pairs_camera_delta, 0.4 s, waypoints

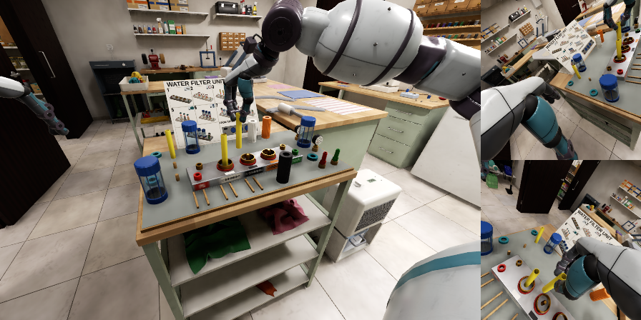R -4 -138 569, -1 85 52, -68 -39 63, 8, tips 21 43 153, 34 71 155, 8 72 154. L -445 -38 379, 1 85 53, -14 53 -84, 119, tips 21 14 152, 30 -130 154, 6 -130 154. Camera 392, 0 -85 -52

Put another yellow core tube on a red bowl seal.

R: position x=+33 y=+11 z=+7 rotation rx=+0.1 ry=+0.0 rz=-0.1 grip=-8 thumb thumb_x=+1 thumb_y=+12 thumb_z=-4 index index_x=-2 index_y=-7 index_z=-3 middle middle_x=+0 middle_y=-7 middle_z=-3 | L: position x=-2 y=+0 z=+0 rotation rx=-0.2 ry=-0.6 rz=+0.1
